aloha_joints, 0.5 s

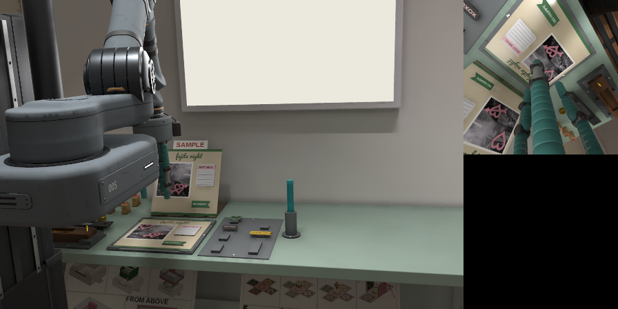R joints -76 -30 46 107 -8 29 98, -4 510 108, 0 2 -100, 1 -100 -2, 58. Torso joints 811. Base. Camera 497 -640 463, -24 95 -21, 97 24 -5
[-1.324, -0.528, 0.806, 1.873, -0.134, 0.513, 1.712, 0.45, 0.811, 0.000, 0.000, 0.000]

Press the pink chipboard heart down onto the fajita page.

[-1.260, -0.513, 0.683, 1.917, -0.160, 0.615, 1.606, 0.45, 0.811, 0.000, 0.000, 0.000]
